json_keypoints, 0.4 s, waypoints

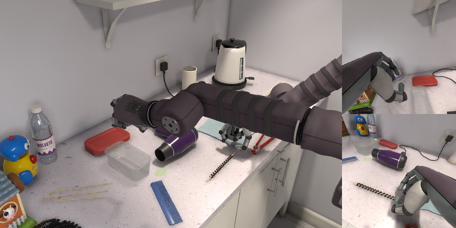R 518 263 32, -2 43 -90, 100 5 0, 4, tips 16 27 121, 16 57 122, 7 35 79, -9 32 70, -23 32 62. L 679 585 228, 54 -25 -80, -83 -30 -47, 10, tips 16 -23 121, 16 -61 123, 7 -35 80, -9 -32 70, -22 -32 62. Camera 109 1072 689, 56 -66 -51, -76 -65 0
{"right": {"points": [520.7, 211.3, 140.1, 505.6, 262.1, 31.7, 529.9, 263.4, 31.6], "thumb": [16.1, 26.7, 121.4], "index": [16.3, 57.3, 122.1], "middle": [6.8, 34.8, 78.9], "ring": [-9.0, 32.1, 69.7], "little": [-22.6, 31.9, 61.9]}, "left": {"points": [614.3, 614.9, 323.8, 666.9, 580.3, 220.5, 692.1, 589.4, 234.8], "thumb": [15.9, -22.9, 121.5], "index": [15.9, -61.4, 122.5], "middle": [6.7, -34.9, 79.7], "ring": [-8.9, -32.4, 70.3], "little": [-22.1, -31.9, 62.4]}}

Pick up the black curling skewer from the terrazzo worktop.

{"right": {"points": [515.1, 234.1, 131.6, 500.6, 256.8, 13.9, 527.2, 258.1, 13.9], "thumb": [16.2, 24.8, 121.7], "index": [16.3, 57.7, 121.9], "middle": [6.2, 35.0, 80.1], "ring": [-9.1, 32.1, 69.9], "little": [-22.6, 32.2, 62.1]}, "left": {"points": [614.4, 614.8, 323.8, 667.1, 580.2, 220.6, 692.1, 589.3, 234.7], "thumb": [15.8, -22.4, 122.1], "index": [15.3, -61.5, 122.7], "middle": [6.6, -34.9, 79.9], "ring": [-9.2, -31.8, 69.8], "little": [-21.8, -31.1, 63.5]}}
